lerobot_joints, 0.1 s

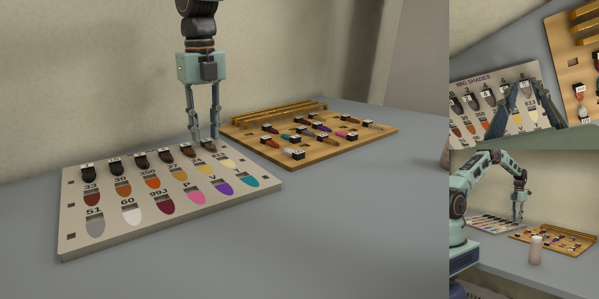R joints -10 55 -10 57 8 69 12, 679 58 51, 0 0 -100, -19 -98 0, 36. Torso joints 350. Base. Camera 156 405 275, 73 -56 -40, -62 -78 -4
{"j1.pos": -9.7, "j2.pos": 54.5, "j3.pos": -9.6, "j4.pos": 57.2, "j5.pos": 8.4, "j6.pos": 68.6, "j7.pos": 12.2, "grip.pos": 26, "t1.pos": 350.4, "forward.pos": 0.0, "left.pos": 0.0, "turn_left.pos": 0.0}

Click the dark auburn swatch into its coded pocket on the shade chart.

{"j1.pos": -9.0, "j2.pos": 54.0, "j3.pos": -9.6, "j4.pos": 55.4, "j5.pos": 8.3, "j6.pos": 71.0, "j7.pos": 11.7, "grip.pos": 26, "t1.pos": 350.4, "forward.pos": 0.0, "left.pos": 0.0, "turn_left.pos": 0.0}
